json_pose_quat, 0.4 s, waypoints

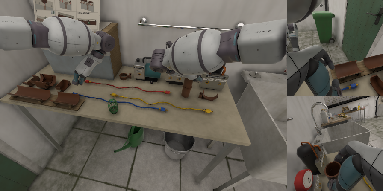R 895 -60 158, 69 -18 -70, -25 -97 1, 49, tips 21 22 153, 30 92 155, 5 91 155. L 709 518 144, 4 52 -86, 100 4 7, 20, tips 24 -30 133, 25 -86 135, 8 -54 93. Base. Head 16 43. Camera 223 22 592, 70 19 -69, 27 -96 0
{"right": {"position": [0.895, -0.060, 0.158], "rotation": [0.052, 0.915, -0.113, 0.384], "gripper": 0.049, "thumb": [0.021, 0.022, 0.153], "index": [0.030, 0.092, 0.155], "middle": [0.005, 0.091, 0.155]}, "left": {"position": [0.709, 0.518, 0.144], "rotation": [0.169, -0.660, -0.702, -0.208], "gripper": 0.020, "thumb": [0.024, -0.030, 0.133], "index": [0.025, -0.086, 0.135], "middle": [0.008, -0.054, 0.093]}, "base": [0.000, 0.000, 0.000], "head": [0.271, 0.756]}

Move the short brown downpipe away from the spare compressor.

{"right": {"position": [0.894, -0.059, 0.179], "gripper": 0.034, "thumb": [0.023, 0.039, 0.150], "index": [0.030, 0.080, 0.153], "middle": [0.006, 0.084, 0.154]}, "left": {"position": [0.708, 0.518, 0.144], "thumb": [0.024, -0.030, 0.132], "middle": [0.009, -0.054, 0.093]}}
